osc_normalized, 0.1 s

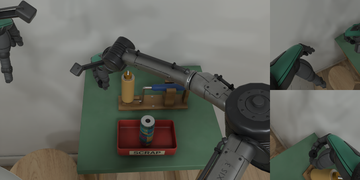R 613 -186 97, 0 -1 -100, 94 33 0, 22, tips 15 28 124, 24 65 125, 6 65 125, -10 40 57, -21 40 52. L 522 7 295, 0 0 -100, -100 0 0, 96, tips 15 12 123, 21 -106 124, 4 -106 125, -13 -107 122, -28 -104 102. Base. Camera 47 -195 708, 65 -11 -75, -13 -99 3

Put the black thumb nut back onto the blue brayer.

[-0.007, -0.040, 0.074, 0.003, -0.005, 0.222, 0.85, 0.000, 0.000, 0.000, 0.000, 0.000, 0.000, 0.000, 0.000, 0.000, -0.001, 0.008, -0.005, -0.003, 0.006, -0.005, 0.000, 0.000, 0.000, 0.000, 0.000, 0.000, -1.00, 0.000, 0.000, 0.000, 0.000, 0.000, 0.000, 0.000, 0.000, 0.000, 0.000, 0.000, 0.000, 0.000, 0.000, 0.000, 0.000, 0.000, 0.000]
